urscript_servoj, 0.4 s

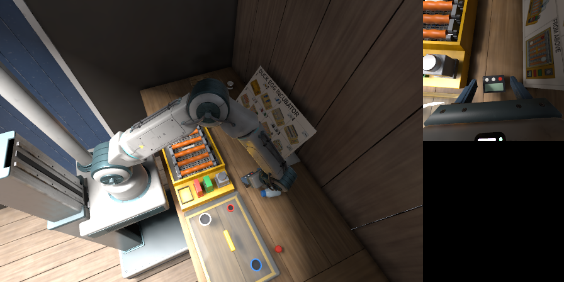R joints 10 50 -23 96 46 67 23, 533 -133 72, -7 50 -87, 99 14 0, 75. Torso joints 545. Base. Camera 234 -402 881, 21 51 -83, 92 -38 0
servoj([0.1752, 0.8773, -0.4086, 1.6678, 0.8038, 1.1664, 0.4036])
rq_move(82)
set_torso([0.545])
set_base([0.000, 0.000, 0.0000])

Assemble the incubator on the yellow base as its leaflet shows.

servoj([0.1920, 0.9217, -0.3911, 1.6622, 0.8262, 1.1314, 0.3824])
set_base([0.000, 0.000, -0.0002])
